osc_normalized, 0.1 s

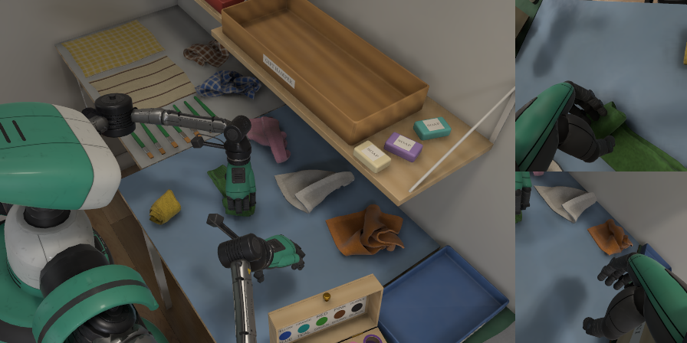R 441 -208 129, 1 0 -100, 99 11 1, 60, tips 15 9 124, 21 84 125, 4 84 125, -13 85 121, -27 87 109. L 515 70 40, 16 26 -95, 50 81 31, 32, tips 15 -24 124, 21 -70 125, 4 -71 125, -13 -69 121, -28 -71 109. Base. Camera 79 -652 1092, 38 54 -75, 82 -57 1

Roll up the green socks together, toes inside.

[0.000, 0.000, 0.000, 0.000, 0.000, 0.000, -0.25, 0.000, 0.000, 0.000, 0.000, 0.000, 0.000, 0.000, 0.000, 0.000, 0.000, 0.000, 0.000, 0.000, 0.000, 0.000, -0.004, -0.007, -0.001, 0.029, -0.012, 0.000, 0.48, 0.000, -0.015, -0.001, 0.000, 0.013, 0.000, 0.000, 0.014, -0.002, 0.000, 0.007, -0.002, 0.000, 0.007, 0.000, 0.000, 0.000, 0.000]
